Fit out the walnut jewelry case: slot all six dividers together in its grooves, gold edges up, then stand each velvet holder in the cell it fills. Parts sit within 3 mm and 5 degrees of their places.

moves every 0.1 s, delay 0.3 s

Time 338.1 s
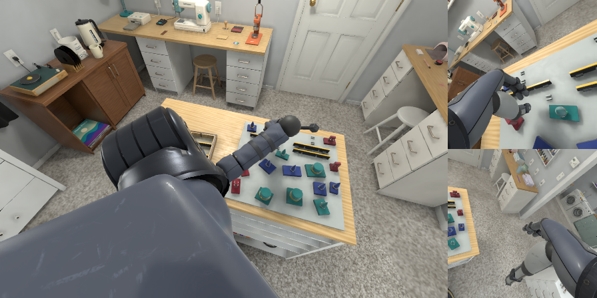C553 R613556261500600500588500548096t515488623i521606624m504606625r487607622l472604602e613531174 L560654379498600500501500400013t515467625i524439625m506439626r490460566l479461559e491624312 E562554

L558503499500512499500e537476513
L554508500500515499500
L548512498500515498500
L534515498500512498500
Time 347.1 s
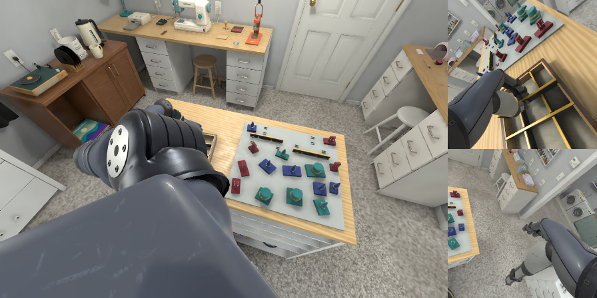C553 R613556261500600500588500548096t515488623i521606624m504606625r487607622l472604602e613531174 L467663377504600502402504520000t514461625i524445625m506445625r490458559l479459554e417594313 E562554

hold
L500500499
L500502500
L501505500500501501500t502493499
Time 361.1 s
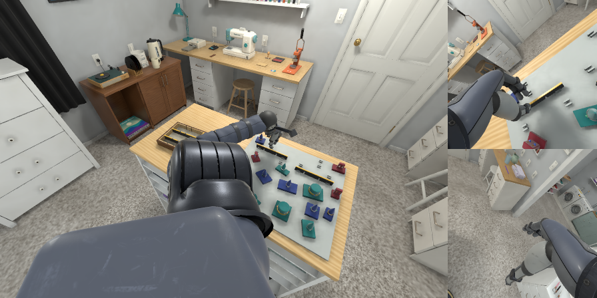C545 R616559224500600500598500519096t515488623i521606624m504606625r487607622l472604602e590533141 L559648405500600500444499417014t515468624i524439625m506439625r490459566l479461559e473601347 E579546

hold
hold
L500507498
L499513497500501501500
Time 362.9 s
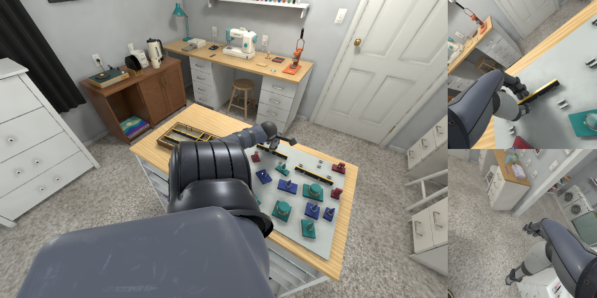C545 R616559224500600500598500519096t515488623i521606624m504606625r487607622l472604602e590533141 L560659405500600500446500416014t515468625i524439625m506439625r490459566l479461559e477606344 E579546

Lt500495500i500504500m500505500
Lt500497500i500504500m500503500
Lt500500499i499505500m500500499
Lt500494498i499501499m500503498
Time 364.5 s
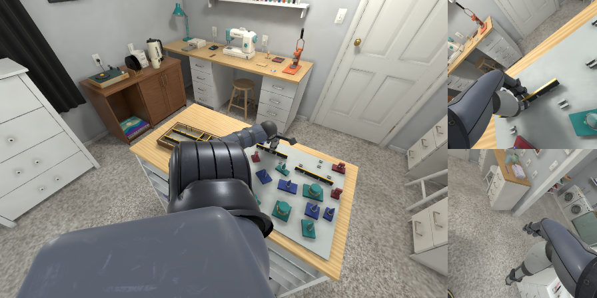C545 R616559224500600500598500520096t515488623i521606624m504606625r487607622l472604602e590533141 L560657405500600500446500416000t515461625i523445625m506446626r491459560l479459554e477606344 E579546

L446484511500481500500
L441491512500478500500
L439497513500475500500e477503484
L439500513500474501500
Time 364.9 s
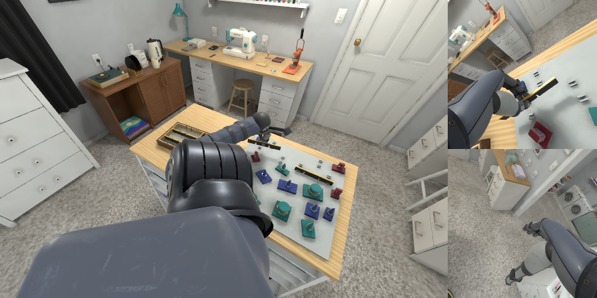C545 R616559224500600500598500520096t515488623i521606624m504606625r487607622l472604602e590533141 L546647408500600500461500408000t515461625i523445625m506446626r491459559l479459553e470604344 E579546

L440500513500474501500
L441501513500473501500
L441501513500473501500
L441501513500473500500e493501493
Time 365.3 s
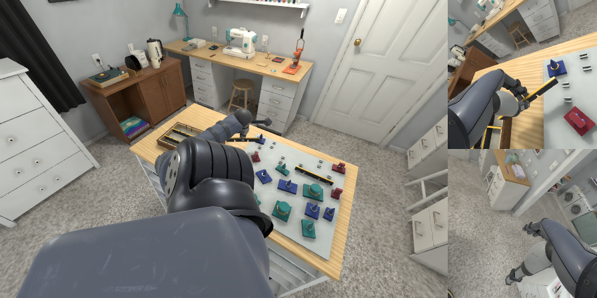C545 R616559224500600500598500520096t515488623i521606624m504606625r487607622l472604602e590533141 L520646414500600500497500400000t515461625i523445625m506446626r491459559l479459553e459605336 E579546

L441501513500473500500e494499496
L440501512499473501500e497499499
L440500513500473501500t499493498m500503499e499498502
L441500513500474501500e499496505
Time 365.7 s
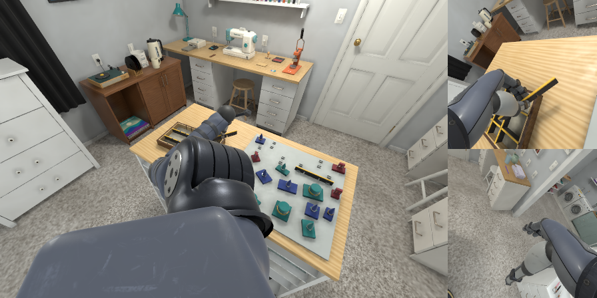C545 R616559224500600500598500520096t515488623i521606624m504606625r487607622l472604602e590533141 L494646419501600500537500407000t515461625i523445625m506446626r491459559l479459553e455607331 E579546

L440500513500475501500e500494508
L442500513500477501500e500491510
L445501512500479500500
L455503510500484500500
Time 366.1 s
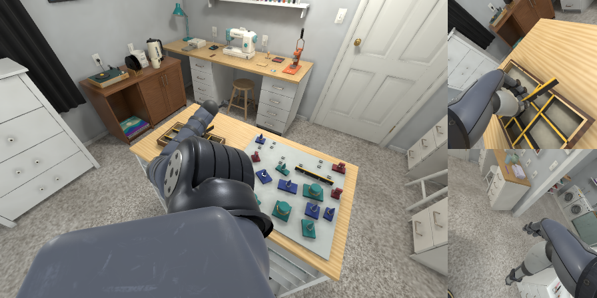C545 R616558224500600500598500520096t515488623i521606624m504606625r487607622l472604602e590533141 L468646424501600499570499429000t515461625i523445625m507446626r491459559l479459553e454605332 E579546

L469507507500490501500
L483507504501494501500
hold
L500500500
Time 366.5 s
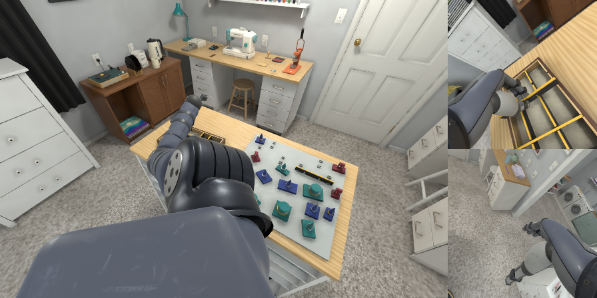C545 R616558224500600500598500520096t515488623i521606624m504606625r487607622l472604602e590533141 L446647429501600499587498451000t515461625i523445625m507446626r491459559l479459553e455602336 E579546

Lt500493498i500503499m499505498
hold
L501501500500502502500
L503502500500504504500
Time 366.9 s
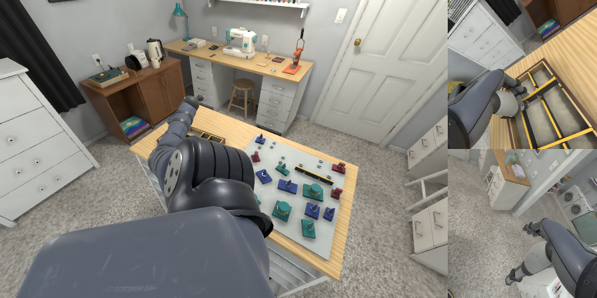C545 R616559224500600500598500519096t515488623i521606624m504606625r487607622l472604602e590533141 L443648429501600500589499454000t515461625i523445625m507446626r491459559l479459553e455601337 E579546

L503503499500505504500
L502506499
L500507500
hold
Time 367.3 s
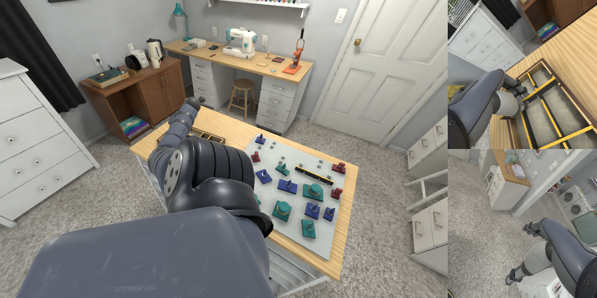C545 R616558224500600500598500519096t515488623i521606624m504606625r487607622l472604602e590533141 L444649429497600500587503451000t515461625i524445625m506446626r491459559l479459553e455601337 E579546

L500501500
hold
hold
hold
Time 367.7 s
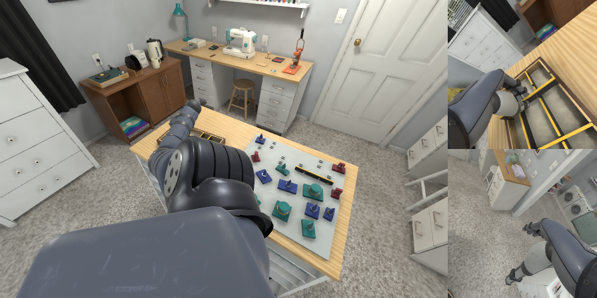C545 R616558224500600500598500520096t515488623i521606624m504606625r487607622l472604602e590533141 L444651429496600500586504449000t515461625i524445625m506446626r491459559l479459553e455602336 E579546

L500500500499500500500
L499501500
L500502500
L500503500
L500503500
L500502500
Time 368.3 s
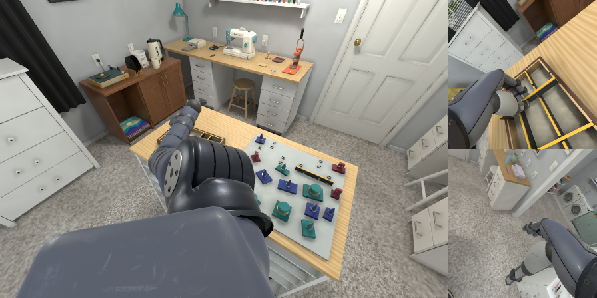C545 R616559224500600500598500520096t515488623i521606624m504606625r487607622l472604602e590533141 L444651429496600499586503449000t515461625i524445625m506446626r491459559l479459553e455602337 E579546

L500503500
L500504500
hold
hold
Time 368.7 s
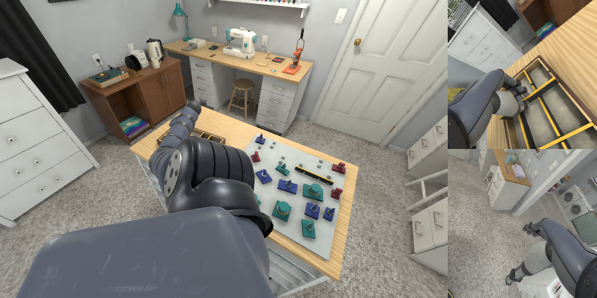C545 R616559224500600500598500519096t515488623i521606624m504606625r487607622l472604602e590533141 L444653429496600499586503449000t515461625i524445625m506446626r491459559l479459553e456602337 E579546

hold
L499501500
L499503500499501499500
L499505500
L500506500
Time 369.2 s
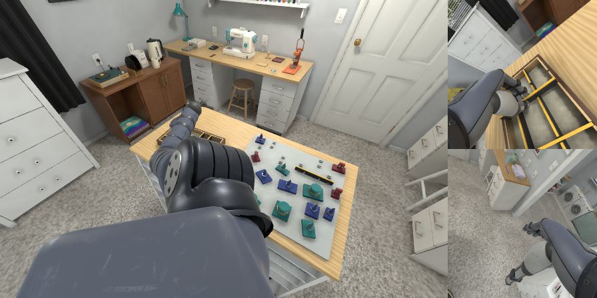C545 R616559224500600500598500519096t515488623i521606624m504606625r487607622l472604602e590533141 L444654429496600499586503449000t515461625i524445625m506446626r491459559l479459553e456602337 E579546

L500506500
L500505499
L500505499
L500505500
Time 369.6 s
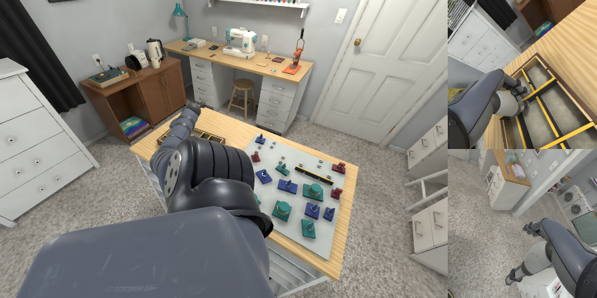C545 R616558224500600500598500519096t515488623i521606624m504606625r487607622l472604602e590533141 L444656430497600498586502449000t515461625i524445625m506446626r491459559l479459553e456602337 E579546

L500505500
L500503500
hold
hold
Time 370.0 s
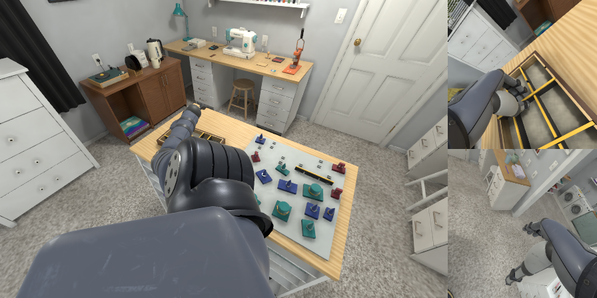C545 R616559224500600500598500519096t515488623i521606624m504606625r487607622l472604602e590533141 L444658429497600498586502449000t515461625i524445625m506446626r491459559l479459553e457603337 E579546

hold
Lt501496499i500502499m500502499
Lt501500500i500499500m500501500
L500500500t500502500i500498500m500498500
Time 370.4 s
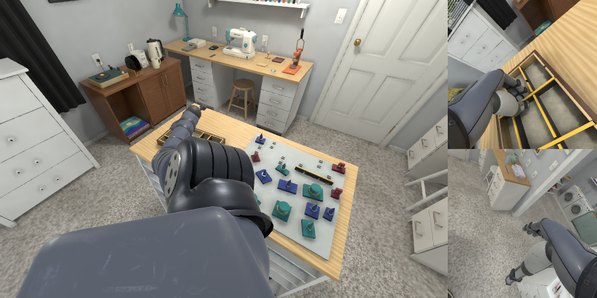C545 R616559224500600500598500520096t515488623i521606624m504606625r487607622l472604602e590533141 L444659430497600498586502449000t515461625i524445625m506446626r491459559l479459553e457603337 E579546

L500498500t500503500i500497500m500497500
L500490499t500504500i500496500m500496500
L503480498500501500500t500506500i500494500m500494500r500500502l500501501
L516474493500506500500t500504499i500497500l500500503
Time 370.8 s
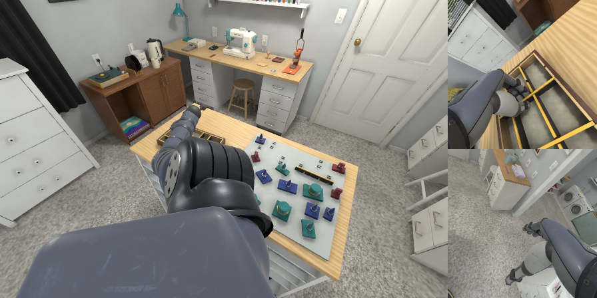C545 R616559224500600500598500519096t515488623i521606624m504606625r487607622l472604602e590533141 L444659430497600498586502449003t515463625i524444625m506445626r491459559l479459553e457603337 E579546

L530473488500512500500t500502499m500497499e486501487
L543477483500518500500r499500502l500500503
L552483479500522500500
L556490477500523499500r500500502
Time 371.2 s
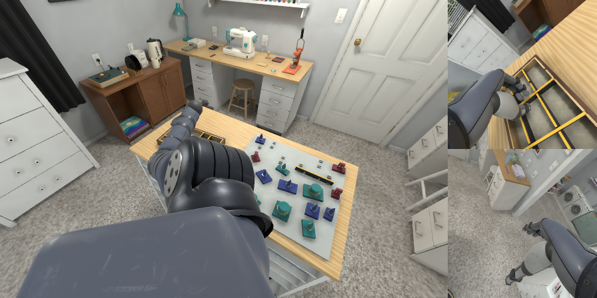C545 R616558224500600500598500520096t515488623i521606624m504606625r487607622l472604602e590533141 L449650427497600499582502443014t515468625i524439625m506439626r491459561l479460555e455603335 E579546

L557495477499523499500r500500502l500500501
L557498478499523499500r500500502e497503492
L558500478499523499500l500501501e498502495
L558501477499523499500r500501501e501503498
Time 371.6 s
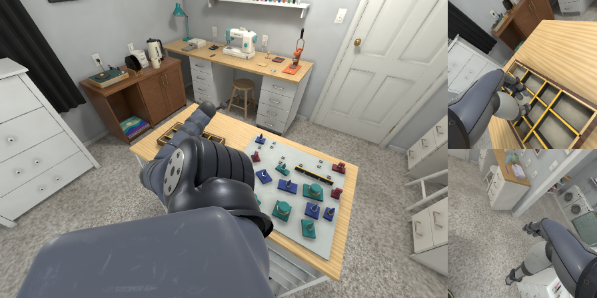C545 R616558224500600500598500519096t515488623i521606624m504606625r487607622l472604602e590533141 L471643419497600500560502420014t515468624i524439625m506439625r490459563l478460557e451606328 E579546

L558500477500523499500r500501501e504503501
L557500478500522499500l501500501e506501504
L557500478499520499500r500500501l501500501e509501507
L557500478499520499500e512501510
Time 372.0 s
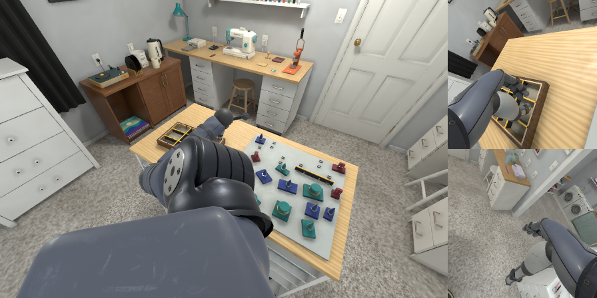C545 R616558224500600500598500519096t515488623i521606624m504606625r487607622l472604602e590533141 L496643409497600501530502405014t515468624i524439625m506439625r490459565l478461559e450607326 E579546

L557500478500519499500e514501512
L556500477500518499500
L556500477499517499500
L556500478499516499500
